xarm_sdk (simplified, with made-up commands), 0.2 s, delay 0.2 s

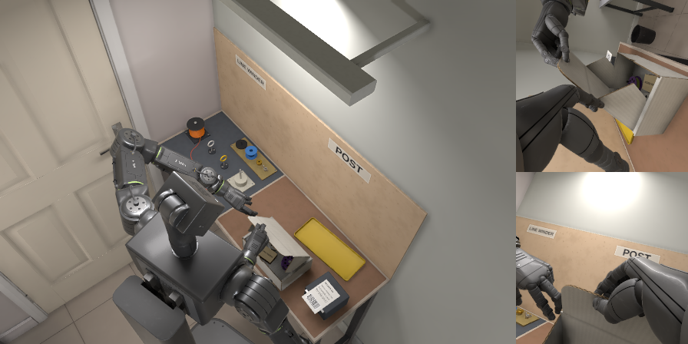R 353 -1 252, 72 38 -57, 67 -18 72, 0, tips 13 36 101, 17 46 104, 4 46 103, -9 36 47, -18 35 43. L 436 106 186, 54 -31 -78, 33 93 -14, 79, tips 13 7 104, 19 -83 106, 5 -86 106, -8 -33 56, -18 -33 50. Base. Camera -267 -473 1644, 47 36 -81, 59 -81 -1
right.set_servo_cartesian([352.7, -1.0, 251.9, 128.4, -22.6, 101.0])
right.set_gripper_position(0)
right.move_thumb(12.6, 36.1, 101.5)
right.move_index(17.0, 46.2, 104.0)
right.move_middle(3.7, 45.6, 102.9)
right.move_ring(-8.6, 36.1, 47.2)
right.move_little(-18.1, 35.3, 42.7)
left.set_servo_cartesian([436.4, 106.0, 185.6, -169.8, 37.5, 166.5])
left.set_gripper_position(837)
left.move_thumb(12.7, 7.4, 104.0)
left.move_index(19.5, -83.0, 106.2)
left.move_middle(5.3, -86.3, 105.5)
left.move_ring(-8.4, -33.4, 55.8)
left.move_little(-18.1, -33.3, 49.9)
base.move(0.0, 0.0, 0.0)

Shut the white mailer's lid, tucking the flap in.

right.set_servo_cartesian([354.4, -1.3, 250.4, 128.5, -22.7, 101.0])
right.move_thumb(15.6, 58.0, 89.6)
right.move_index(16.6, 32.9, 98.1)
right.move_middle(4.1, 36.5, 98.2)
right.move_ring(-9.0, 35.6, 46.9)
right.move_little(-17.6, 35.2, 43.3)
left.set_servo_cartesian([492.5, 13.3, 160.3, -162.8, 17.7, 160.1])
left.set_gripper_position(843)
left.move_thumb(12.7, 7.2, 104.5)
left.move_index(19.7, -86.4, 105.0)
left.move_middle(5.3, -86.5, 105.5)
left.move_ring(-8.4, -33.4, 55.7)
left.move_little(-18.0, -33.3, 50.0)
base.move(0.0, 0.1, 0.0)
